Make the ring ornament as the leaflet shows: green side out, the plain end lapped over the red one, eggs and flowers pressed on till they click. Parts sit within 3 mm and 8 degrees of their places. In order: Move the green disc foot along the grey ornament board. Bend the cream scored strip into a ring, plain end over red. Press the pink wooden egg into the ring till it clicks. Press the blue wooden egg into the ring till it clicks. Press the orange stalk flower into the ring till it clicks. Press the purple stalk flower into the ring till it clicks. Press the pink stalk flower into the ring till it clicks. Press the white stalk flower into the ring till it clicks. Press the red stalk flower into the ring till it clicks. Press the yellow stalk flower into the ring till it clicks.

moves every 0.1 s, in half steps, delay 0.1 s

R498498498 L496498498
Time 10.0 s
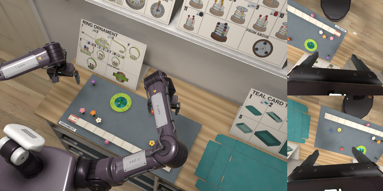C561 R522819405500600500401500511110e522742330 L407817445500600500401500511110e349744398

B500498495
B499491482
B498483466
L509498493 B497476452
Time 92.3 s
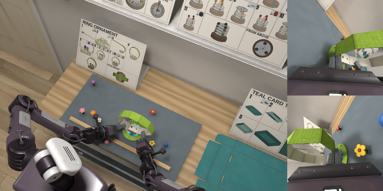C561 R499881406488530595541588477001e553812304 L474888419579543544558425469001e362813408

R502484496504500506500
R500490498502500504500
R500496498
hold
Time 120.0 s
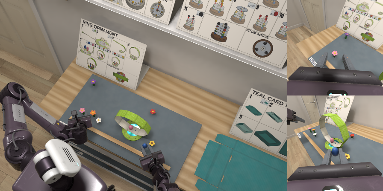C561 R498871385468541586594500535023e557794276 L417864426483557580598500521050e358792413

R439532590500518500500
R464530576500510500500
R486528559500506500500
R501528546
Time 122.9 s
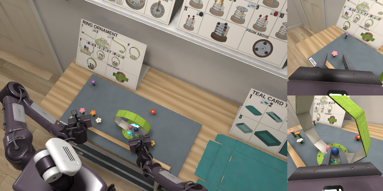C561 R489886412479540589597500523023e550814309 L417864427483557580598500521050e358792413

R498520498
R500524498
R498498500498500500500
R498486502500500500500
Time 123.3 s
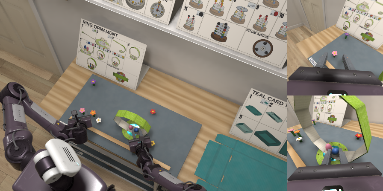C561 R489888412479540589597501523023e550815309 L417865427483557580598500521050e358792413

hold
hold
hold
hold
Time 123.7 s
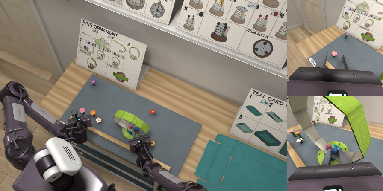C561 R489886412479540589597500523023e550815309 L417864427483557580598500521050e358792413

hold
hold
hold
hold
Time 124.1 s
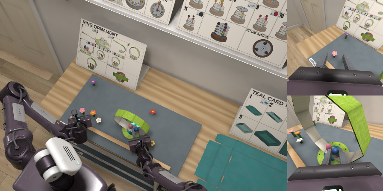C561 R489887412479540589597500523023e550815309 L417865427483557580598500521050e358792413

R498492498498500498500
R498488496
R500492498498498498500
R500498498
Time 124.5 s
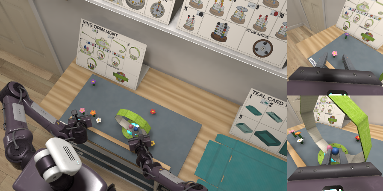C561 R489885412479541589597500523023e551814309 L417865427483557580598500521050e358792413

hold
hold
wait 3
R498498504
R495498510
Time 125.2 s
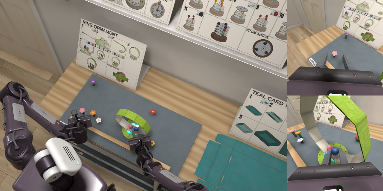C561 R489885412478542588597499524023e551813309 L417865427483557580598500521050e358792413

R495498510
hold
hold
hold
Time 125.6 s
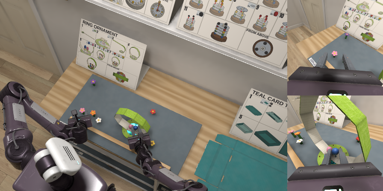C561 R488885414479542588597499524023e550814310 L417865427483557580598500521050e358792413

R500500498
R498502498
R498504498
R498508498
R500510498
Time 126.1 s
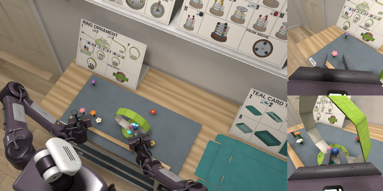C561 R488886414478542588597499524023e550814310 L417865427483557580598500521050e358792413

R500512498
R500516496
R500520496
R500524496
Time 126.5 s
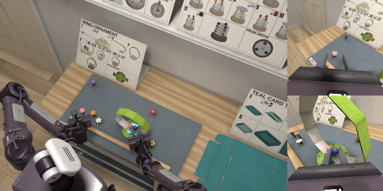C561 R488886414478540589597499524023e550815310 L417864426483557580598500521050e358792413

R500500500500500500500
R500498496496500500500
hold
hold
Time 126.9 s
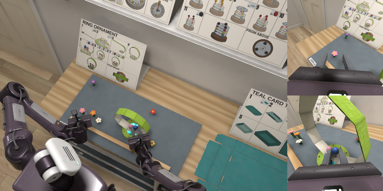C561 R488886415478540589597500524023e550815310 L417865427483557580598500521050e358792413

hold
hold
hold
R498496496496500500500
